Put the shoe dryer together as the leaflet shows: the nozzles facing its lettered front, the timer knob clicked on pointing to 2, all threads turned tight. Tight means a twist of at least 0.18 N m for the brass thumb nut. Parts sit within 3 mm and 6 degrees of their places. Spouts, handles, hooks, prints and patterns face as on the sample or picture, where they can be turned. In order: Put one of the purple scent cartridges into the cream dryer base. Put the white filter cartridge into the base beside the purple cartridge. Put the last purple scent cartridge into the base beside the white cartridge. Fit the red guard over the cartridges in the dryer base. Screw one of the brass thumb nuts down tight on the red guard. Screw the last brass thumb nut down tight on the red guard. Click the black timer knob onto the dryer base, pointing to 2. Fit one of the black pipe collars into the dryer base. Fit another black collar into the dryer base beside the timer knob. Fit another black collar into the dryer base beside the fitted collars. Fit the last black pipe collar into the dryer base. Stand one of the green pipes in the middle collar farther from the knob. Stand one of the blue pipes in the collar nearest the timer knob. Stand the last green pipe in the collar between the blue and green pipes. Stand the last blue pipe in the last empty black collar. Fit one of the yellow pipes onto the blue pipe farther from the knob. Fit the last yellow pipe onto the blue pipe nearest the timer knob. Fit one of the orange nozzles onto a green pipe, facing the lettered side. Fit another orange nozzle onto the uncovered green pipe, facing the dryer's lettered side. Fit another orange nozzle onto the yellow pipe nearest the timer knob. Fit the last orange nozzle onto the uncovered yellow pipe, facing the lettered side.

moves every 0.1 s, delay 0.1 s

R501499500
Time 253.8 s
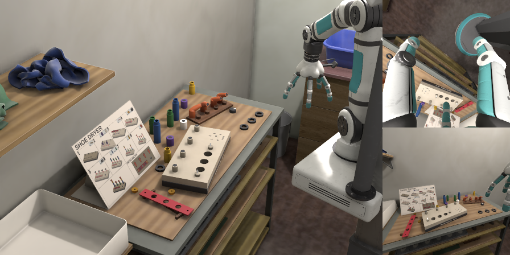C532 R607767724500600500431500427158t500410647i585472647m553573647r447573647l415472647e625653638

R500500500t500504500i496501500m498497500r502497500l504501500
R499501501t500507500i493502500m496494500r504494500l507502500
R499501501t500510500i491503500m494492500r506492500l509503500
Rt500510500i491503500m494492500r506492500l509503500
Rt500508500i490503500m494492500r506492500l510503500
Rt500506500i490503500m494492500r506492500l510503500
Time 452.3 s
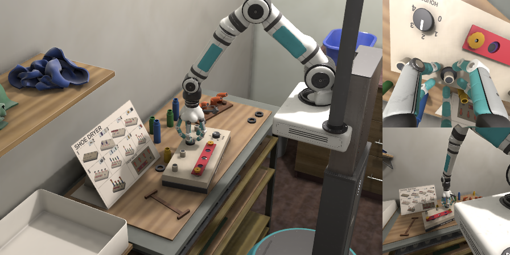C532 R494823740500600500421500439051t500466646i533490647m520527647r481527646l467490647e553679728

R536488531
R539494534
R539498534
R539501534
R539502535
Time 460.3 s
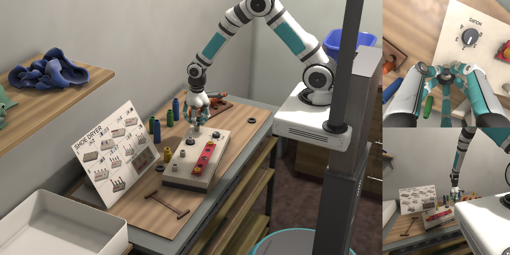C532 R499820762500600500421500439033t500475647i524493647m514520647r485520646l476493647e558677739

hold
R502499500
hold
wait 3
R502499501
R502499502
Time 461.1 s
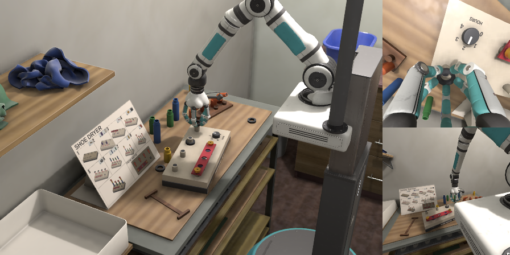C532 R499821761500600500421500439033t500475647i524493647m514520647r485520646l476493647e558678739

hold
Ri485501493m489488493l516501493
hold
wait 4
R501502500
R501505500
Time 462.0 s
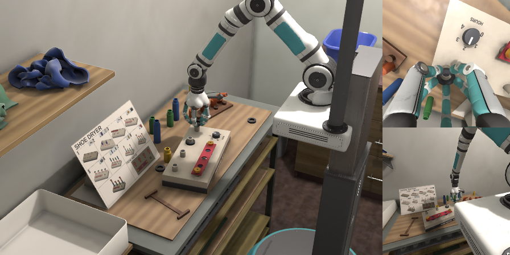C532 R499821762500600500421500439033t500475647i524492647m514519647r485520646l476492647e558678739

R501507500
R501509500
R501512501
R501514501
R501512500
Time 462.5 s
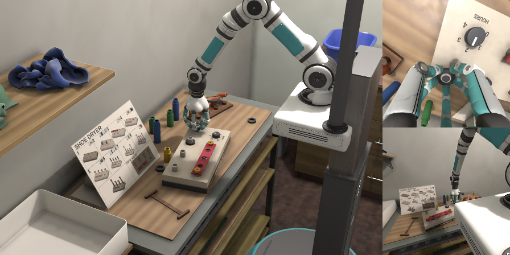C532 R499827762500600500421500439033t500475647i524492647m514519647r485520646l476492647e555680740

R501507500
hold
hold
Rt500509497i488501495m493491495r507493496l512502495
Rt500503499i496500499m497497499r502497499l504501499
R501498500t500499500i501500500m500501500r499500500l500499500
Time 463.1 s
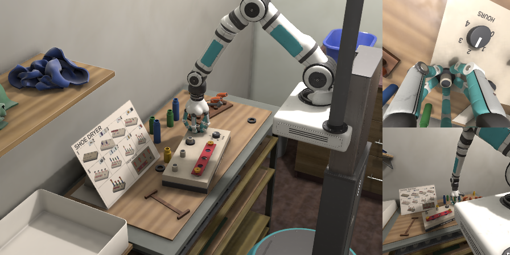C532 R499830762500600500421500439034t500475647i524492647m514519647r485520647l475492647e553683741

Rl500499500
Rt500500499m500501499r500501499l500500499
Rt500500499i500499499m501501499l499500499
Rm500500499l500500499
R502494501t500496500i503498500m502503500r498503500l497499500
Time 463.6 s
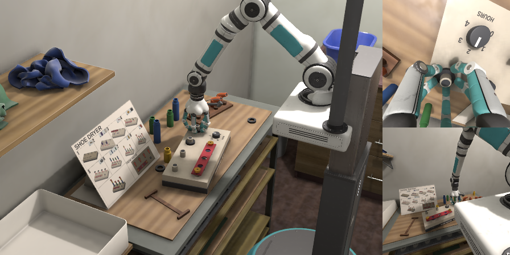C532 R499829762500600500421500439038t500473647i526492647m516521647r484522646l473492647e553683741

R504488502t500492500i507497500m504506500r496506500l494498500
R511482505t500492500i508498500m505507500r495507500l493497500
R519479510i505499500r497504500l496498500
R530483516t500499500l498499500
R539489520
